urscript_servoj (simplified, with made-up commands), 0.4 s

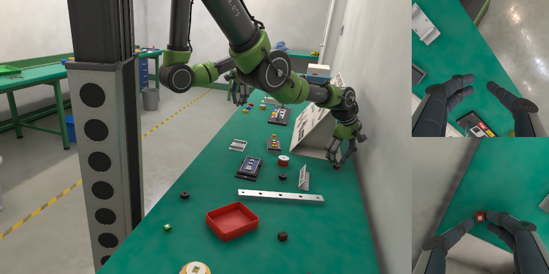R joints -31 36 42 -14 -42 -159, 637 100 35, -3 -2 -100, -95 -30 3, 20, tips 0 -19 145, 12 18 146, -12 18 147. L joints 31 -12 121 -41 -103 -103, 301 439 126, 0 0 -100, -50 87 0, 20, tips 0 19 146, 12 -18 147, -12 -18 147. Torso joints 707. Base. Camera 163 -800 490, 0 92 -40, 100 2 5
right: servoj([-0.5487, 0.6269, 0.7383, -0.2358, -0.7248, -2.7733])
right: rq_move(214)
right: set_thumb([0.000, -0.019, 0.145])
right: set_index([0.012, 0.018, 0.146])
right: set_middle([-0.012, 0.018, 0.147])
left: servoj([0.5492, -0.2037, 2.1075, -0.7218, -1.8045, -1.8061])
left: rq_move(215)
left: set_thumb([0.000, 0.019, 0.146])
left: set_index([0.012, -0.018, 0.147])
left: set_middle([-0.012, -0.018, 0.147])
set_torso([0.707])
set_base([0.000, 0.000, 0.0000])

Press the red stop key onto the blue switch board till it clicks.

right: servoj([-0.5487, 0.6310, 0.7131, -0.2421, -0.7011, -2.7649])
right: rq_move(230)
right: set_thumb([0.000, -0.015, 0.145])
right: set_index([0.012, 0.014, 0.146])
right: set_middle([-0.012, 0.013, 0.147])
left: servoj([0.5493, -0.2031, 2.1064, -0.7215, -1.8044, -1.8061])
left: rq_move(214)
set_base([0.000, 0.000, 0.0001])
